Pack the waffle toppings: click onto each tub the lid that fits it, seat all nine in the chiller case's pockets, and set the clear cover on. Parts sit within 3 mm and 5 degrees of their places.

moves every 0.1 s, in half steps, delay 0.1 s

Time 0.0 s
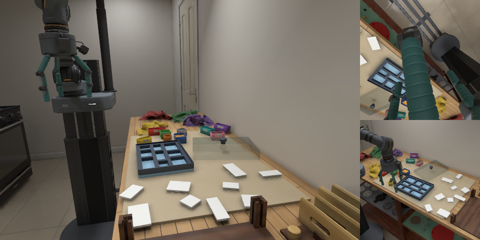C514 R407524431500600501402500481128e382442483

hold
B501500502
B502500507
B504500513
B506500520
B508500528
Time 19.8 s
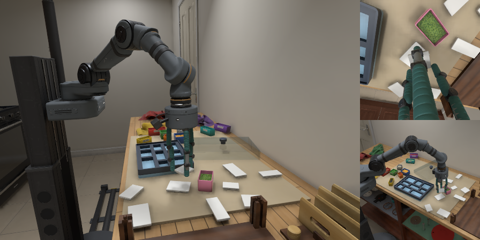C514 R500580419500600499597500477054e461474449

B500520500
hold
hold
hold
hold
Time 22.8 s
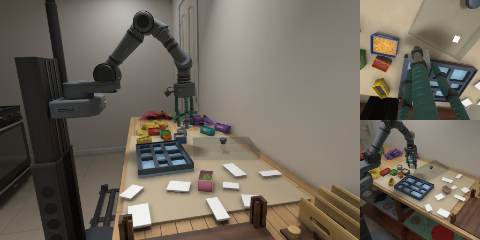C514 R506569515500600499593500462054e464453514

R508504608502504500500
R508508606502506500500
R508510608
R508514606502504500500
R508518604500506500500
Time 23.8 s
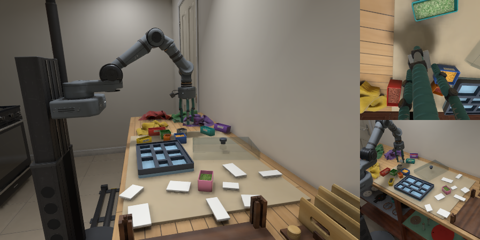C514 R509579563500600500589500455054e470464547

R500508502
R500502500500500500500
hold
hold
hold
R486500494
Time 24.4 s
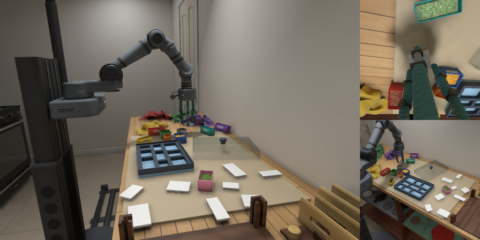C514 R509580564500600500589500455054e470465547

R472500489
R458500485
R454504485
R466514487
R482522494
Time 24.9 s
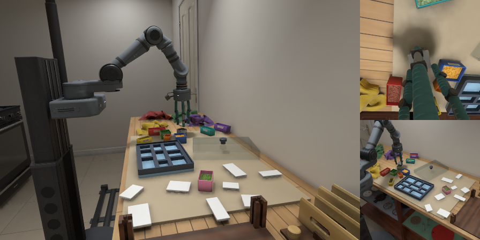C514 R500581560500600500589500455054e467461546

R494520498
R498516500
R500512500
R500510500
hold
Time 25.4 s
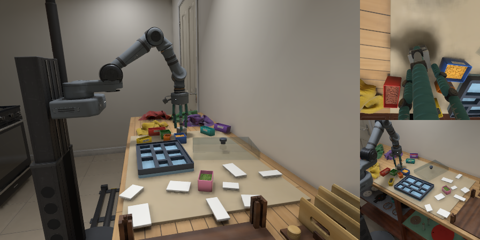C514 R499585560500600500589500455054e469463546

hold
R500512500
R500520500
R500526502
R500530502
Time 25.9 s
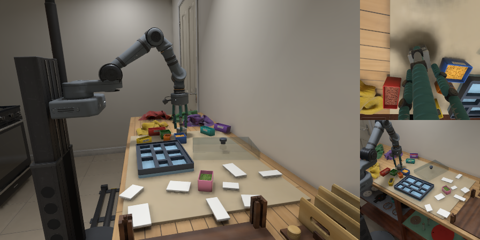C514 R499586560500600500589500455054e469463547

R500532502
R500532502500500502490
hold
hold
hold
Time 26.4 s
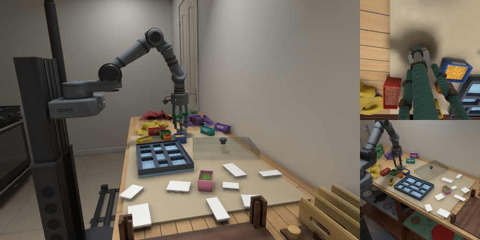C514 R499586560500600500589500455054e469464547

hold
R500518502
R500506500500500500510
R500502500
R500500500
R498498500
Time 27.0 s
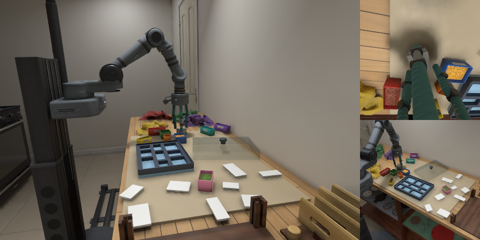C514 R499586560500600499589500455064e469463547

hold
hold
hold
R500488500
R504474500
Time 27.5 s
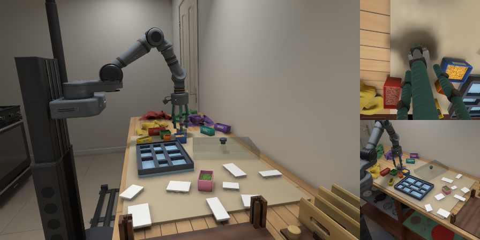C514 R499585560500600500589500455064e468462547

R522466502
R546464505
R570474505
R588488508500500500503
R596496508500500500503
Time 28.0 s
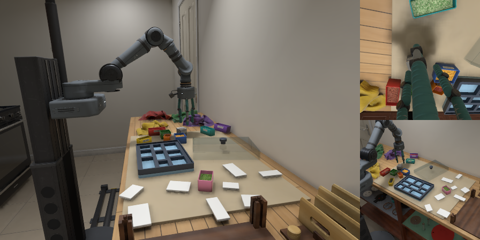C514 R513577561499600500589500455066e471466545

R594502508
R588506510
R578510510
R554514507500500496500
R532516503
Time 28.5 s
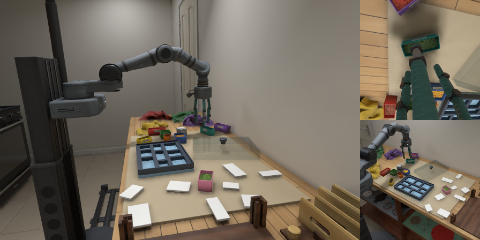C514 R534580563499600499589501455067e482486546

R516510502
hold
hold
hold
hold
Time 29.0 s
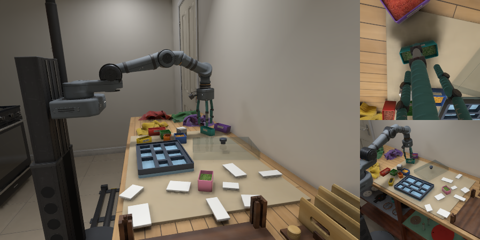C514 R536581564500600500589500455067e482489546

R502516500
R504530498
R504536498
R504534500
R502530502
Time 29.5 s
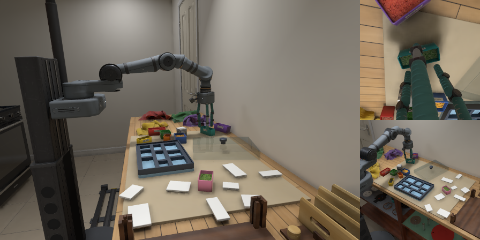C514 R536588563500600500589500455067e483494547

R500526502500500500480
R500516500
hold
hold
hold
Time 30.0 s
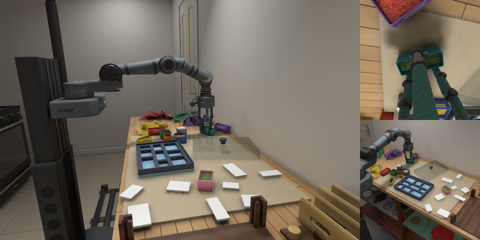C514 R536592563500600500589500455053e484497547

hold
R500486500
R498472498500500500493
R490466488500500500504
R481468474
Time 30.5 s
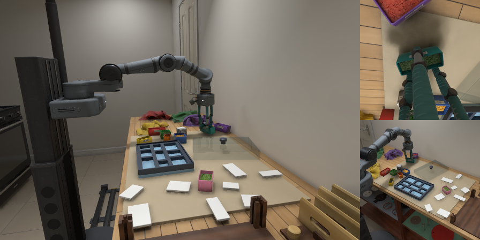C514 R536587563500600500589500455052e483492546

R463476449
R449488431
R443498427
R445506433
R461514453
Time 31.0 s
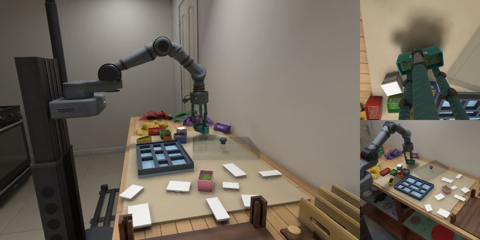C514 R525584547501600500589499455052e479475537

R477516474
R488512488
hold
hold
hold
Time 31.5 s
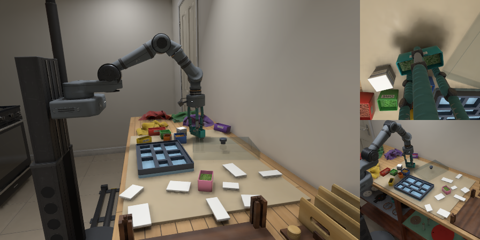C514 R520586542500600500589500455052e478472533

hold
R500508500
R498516500500500498500
R498520500
R498516500
R500512500
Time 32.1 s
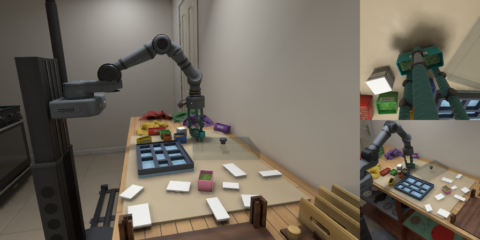C514 R520589542501600500589499455052e479473533

R500510500
R500508500
hold
hold
R500502500498500498511
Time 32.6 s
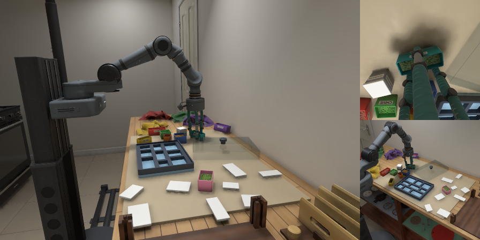C514 R520592542501600500589499455052e480475533

R500500500
R500500500500500500500
hold
hold
hold
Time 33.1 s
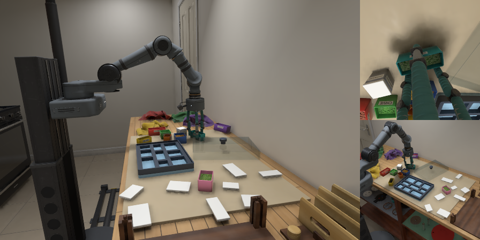C514 R520592542501600500589499455063e480475534

hold
R500484500
R500468500500500500503
R504456502502498498500
R510450510506494496510
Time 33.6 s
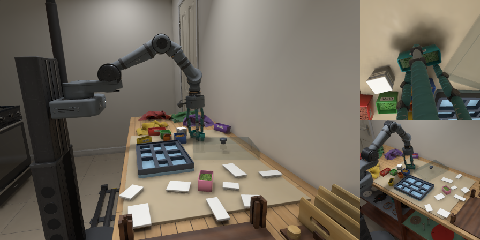C514 R520587542501600500589499455066e479472533

R531454529510490490500
R553464549516486486515
R569476563518482482500
R577486570520482480517
R577494570520482478500
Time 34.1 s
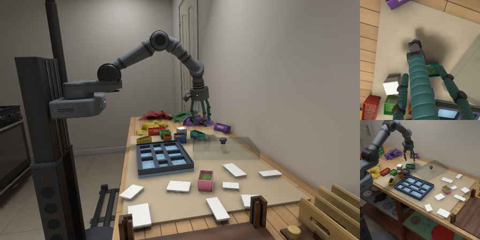C514 R533577554512598513594493466086e477469533

R579498570518482476514
R579500572518482476500
R579504572518482476514
R575510567518484476500
R565514559516488476509
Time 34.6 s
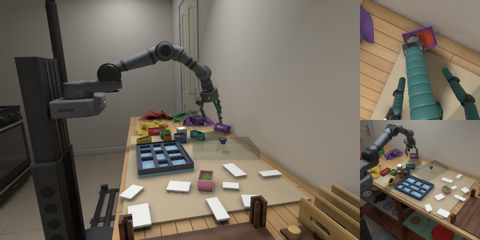C514 R555578574529589534595477480112e483485535

R545518541512490480500
R528518523508494486500
R514512508
R506506504
hold
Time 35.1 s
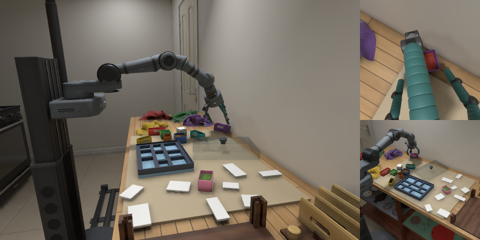C514 R562581580535584541594469483116e485493535

hold
hold
hold
R506510504500498500500
R510520508500498502500
R512528510
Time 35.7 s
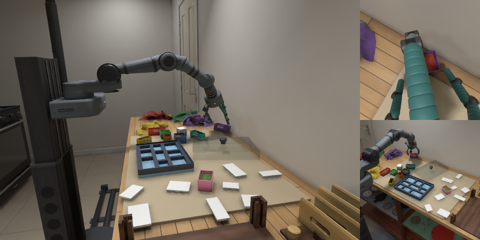C514 R563582581535584542594469484116e486497536

R514526510
R510522510
R508518508500502500484
R506512506
hold
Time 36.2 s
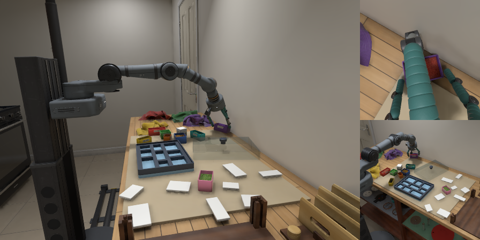C514 R565588584534584542594470484114e486507539

hold
hold
hold
hold
R500504498500500500490
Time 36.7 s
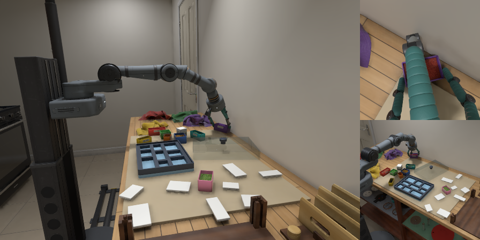C514 R566588584535584542594469484107e486507539

hold
hold
hold
hold
R500488500500502502500
R500470498500504504500
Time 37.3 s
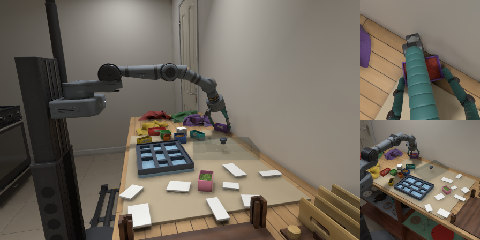C514 R566588584535584542594469484107e486506539

R494456498502514512500
R488452496502524518500
R478456494502530522500
R470462491502530522500
R462468489502530522500
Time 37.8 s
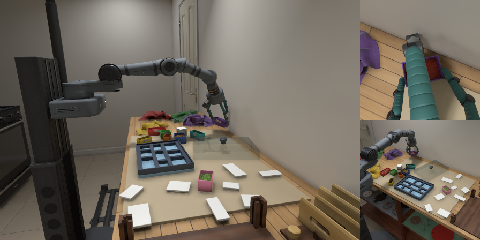C514 R562577583530588537592484465107e485495541

R456474489502530522500
R452482487502530522500
R450486487500530522500
R450490487500530520500
R450492487498532520500
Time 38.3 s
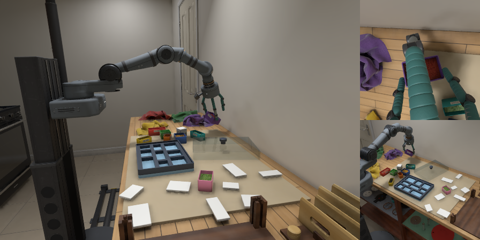C514 R550572580521593531580501440107e481481543

R450494487498532520500
R450496487498532520500
R450500487498532520500
R450500487496532518500
R450500487496532518500
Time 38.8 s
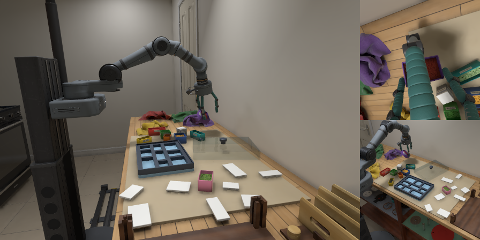C514 R537571576513596523556512418107e476472545

R450500487496532518500
R450500487496532518500
R450500487494532516500
R452500485492532516500
R452500487492532514500
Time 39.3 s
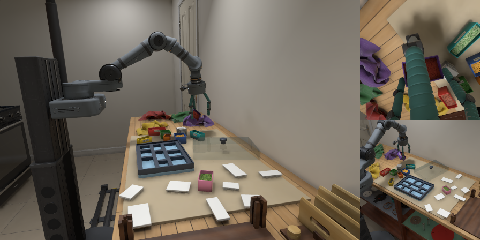C514 R523571572504599516526514404107e471466547

R450502487492534514500
R450500487492532514500
R450500487492532514500
R450500487492534514500
R450500487490534514500
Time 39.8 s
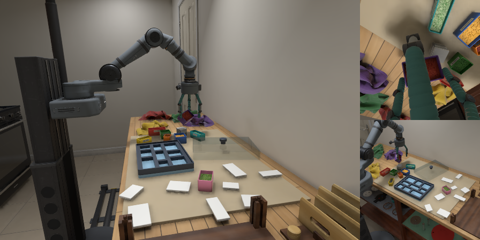C514 R510571568495600508493508401107e467462549

R450500487490532512500
R450500487488532512500
R450500487488534512500
R452500487488534510500
R452500485488532510500
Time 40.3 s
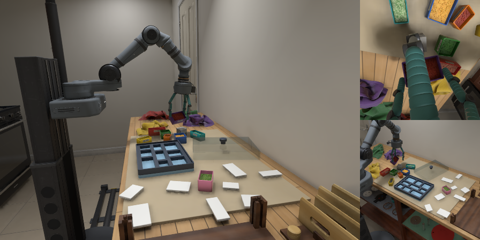C514 R498571565487599501464497407107e464459551

R450498487486532510500
R450498487486532510500
R450500487486532508500
R450500487484534508500
R450500487484532508500
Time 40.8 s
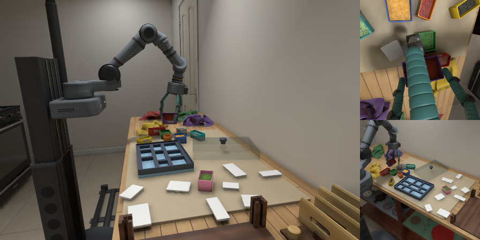C514 R483571561478597493436480426107e459457554

R452500487484532508500
R452500487484532506500
R450498487482532506500
R450498487482530506500
R450500487482530506500
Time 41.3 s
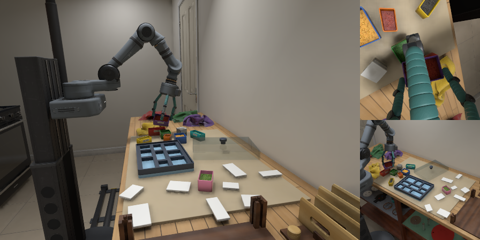C514 R469571557469594486418466454107e456455556

R452500487480530504500
R452500487480530504500
R450500487480530504500
R450502487480530504500
R452504487478530502500
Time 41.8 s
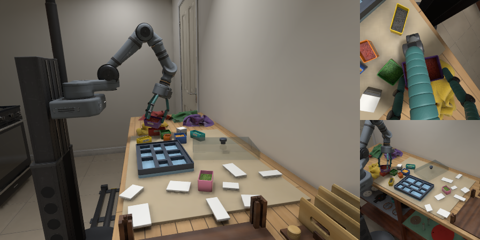C514 R456571554461590479410458486107e454455559

R452506487478530502500
R452508487478528502500
R452512487478528502500
R456516489476528500500e502522520
R458522489476528500500
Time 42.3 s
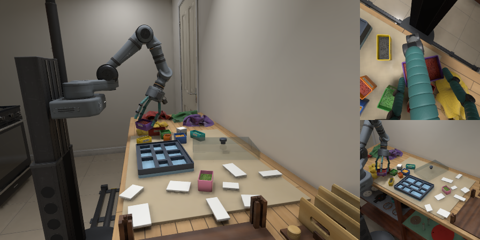C514 R443573550453584472412458521107e454458563

R462528491476528500500
R470534491476526498500
R482532494480522498500
R492526498486516498500
R498516500492508500500
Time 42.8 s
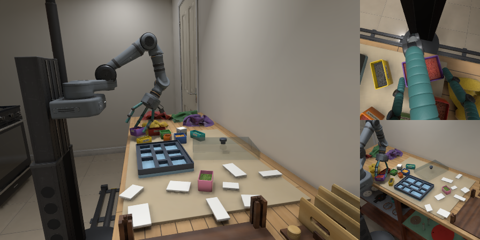C514 R435581548447578466419465548107e458466567

R500506500496502500500
R500500500
hold
hold
hold
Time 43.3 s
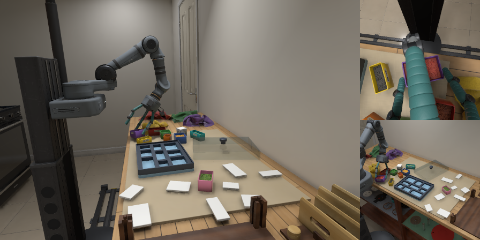C514 R434583548446577465421468552107e460469568

R502502498506500502500
R504504496512500506500
R506508494516502510500
R508510492516502512500
R506510494512500508500
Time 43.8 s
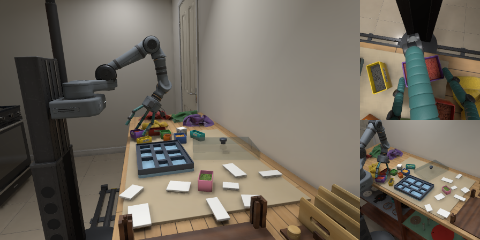C514 R435584547441576472423459549107e465471562

R502510498506500504500
R498510500502500500500
R500510500
R502506500
R502504500
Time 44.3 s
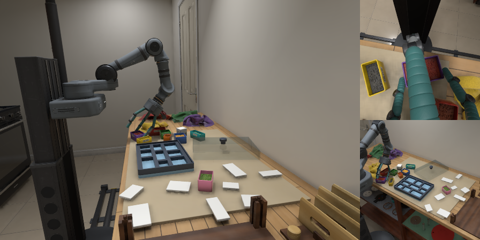C514 R436587546439575476425454547107e467474560

hold
hold
R502502500500500500510
R502500500
hold
R500498500
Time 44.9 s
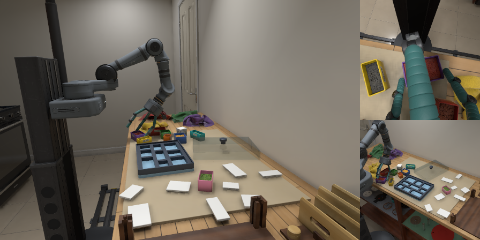C514 R436587546439575476425454547117e467474560

hold
hold
hold
hold
R506490504
R514478506
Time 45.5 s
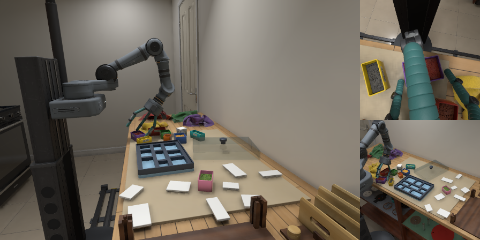C514 R437586547439576476425454547117e466473560

R518462506
R516452504
R508456502
R502468500
R498482500
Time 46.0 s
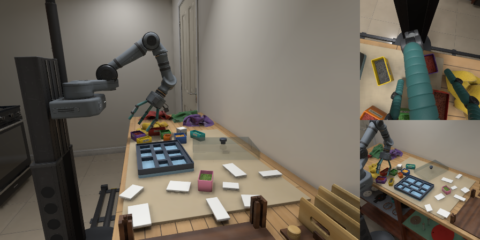C514 R440575548439576476424455547117e462465559

hold
hold
hold
B500497500
B500490500
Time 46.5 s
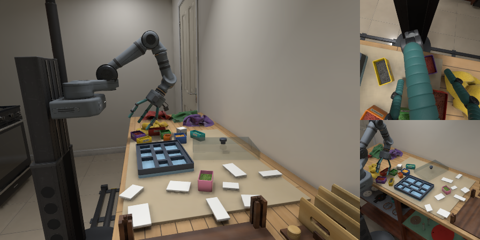C514 R440574548439576476425454547117e462464559

B500480500
B500469500
B501459500
R500500496500500500500 B501450500
B500444500
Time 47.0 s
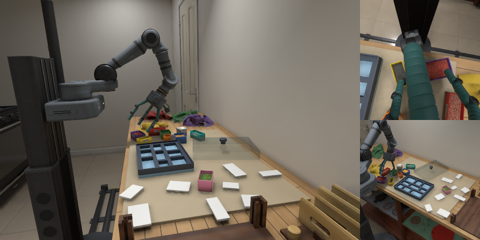C514 R443574533439576476425454547117e464464547

R500500498 B500439500
B500435500
B501434500
B501434500
B500436500
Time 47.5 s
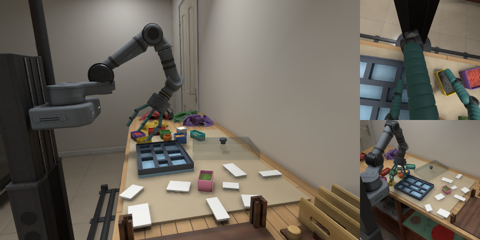C514 R450574495439575476425454547117e472464506

B500440500
B500446500
B501452500
B501461500
B500471500
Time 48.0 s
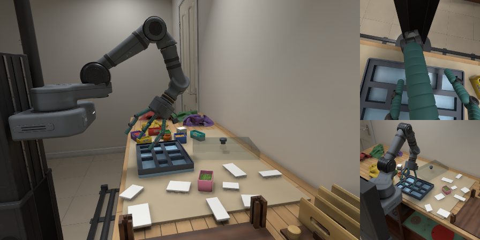C514 R455574468439576476425454547117e477464482

B500481500
B500491500
hold
hold
hold
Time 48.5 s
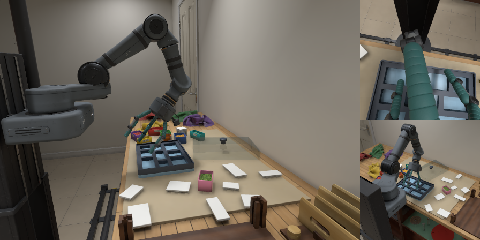C514 R456574462439575476425454547117e478464473

hold
hold
hold
hold
R502488490502500494500
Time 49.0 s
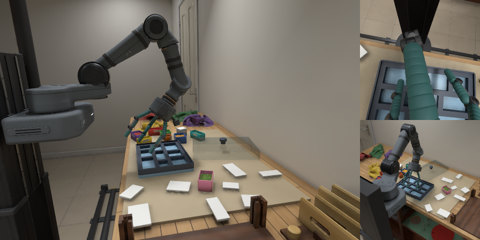C514 R456574462439575476425454547117e478465473

R504476476506498486495
R509474450510498478500
R511478426515498472493
R516486412515496468500
R516492408515496468495
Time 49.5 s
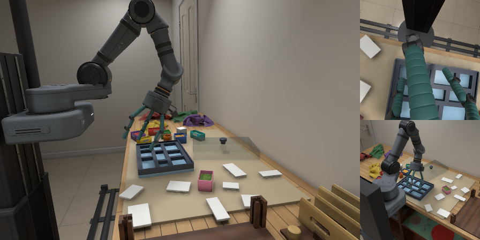C514 R459569447458589484415468541109e466449458

R516494410513496468500e435462431
R518496408513496466495e431474437
R514498410513496466500e437480439
R516500408513496468496e451490437
R518502404511496472500e465498435
